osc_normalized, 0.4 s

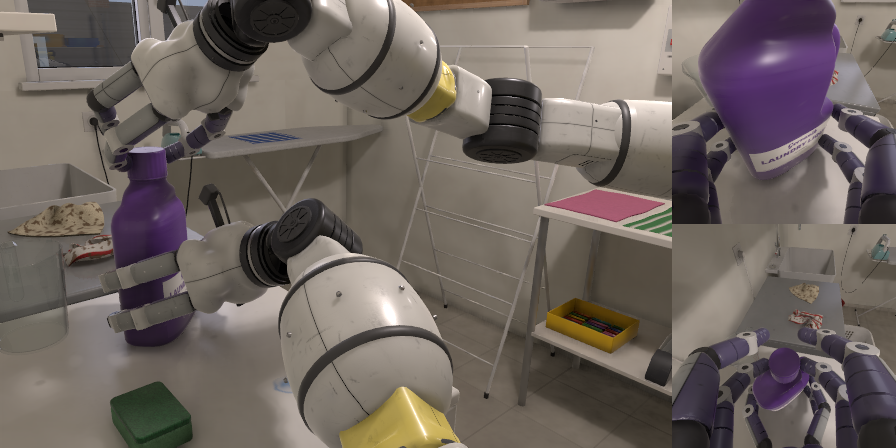R 1043 -23 1154, 74 -36 -57, -43 -90 0, 45, tips 29 -35 234, 29 35 235, -29 38 235, -29 -38 235. L 1028 -15 928, 85 -35 -38, -38 -93 0, 139, tips 30 89 235, 29 -76 235, -29 -86 235, -29 76 235. Camera 583 711 1284, 21 -93 -31, -98 -22 0

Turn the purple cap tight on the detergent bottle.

[-0.007, -0.008, 0.000, -0.001, -0.006, -0.155, 0.55, 0.000, 0.000, 0.000, 0.000, 0.000, 0.000, 0.000, 0.000, 0.000, 0.000, 0.000, 0.000, 0.000, 0.000, 0.000, 0.000, 0.000, 0.000, -0.24, 0.000, 0.000, 0.000, 0.000, 0.000, 0.000, 0.000, 0.000, 0.000, 0.000, 0.000, 0.000]
